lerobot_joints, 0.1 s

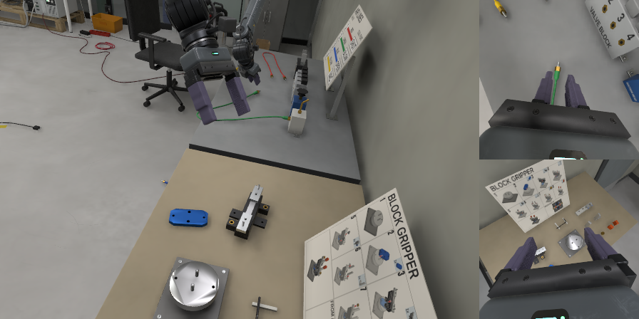R joints 9 113 -39 133 -26 -39 -56, 414 -509 1241, 64 -31 -70, -26 -95 18, 94. L joints 18 59 -102 111 21 -86 -35, 166 383 904, 19 58 -80, 95 -31 0, 28. Torso joints 666. Base. Camera 625 -1010 1556, -25 75 -62, 90 41 13
{"right_j1.pos": 9.3, "right_j2.pos": 113.0, "right_j3.pos": -39.3, "right_j4.pos": 133.2, "right_j5.pos": -25.6, "right_j6.pos": -38.8, "right_j7.pos": -56.5, "right_grip.pos": 100, "left_j1.pos": 17.9, "left_j2.pos": 59.3, "left_j3.pos": -102.4, "left_j4.pos": 110.8, "left_j5.pos": 21.3, "left_j6.pos": -86.3, "left_j7.pos": -34.8, "left_grip.pos": 30, "t1.pos": 665.9, "forward.pos": 0.0, "left.pos": 0.0, "turn_left.pos": 0.0}

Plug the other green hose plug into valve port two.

{"right_j1.pos": 9.3, "right_j2.pos": 112.9, "right_j3.pos": -39.2, "right_j4.pos": 133.2, "right_j5.pos": -25.6, "right_j6.pos": -38.8, "right_j7.pos": -56.5, "right_grip.pos": 100, "left_j1.pos": 14.0, "left_j2.pos": 57.1, "left_j3.pos": -97.8, "left_j4.pos": 107.3, "left_j5.pos": 21.5, "left_j6.pos": -86.3, "left_j7.pos": -35.2, "left_grip.pos": 34, "t1.pos": 666.0, "forward.pos": 0.0, "left.pos": 0.0, "turn_left.pos": 0.0}
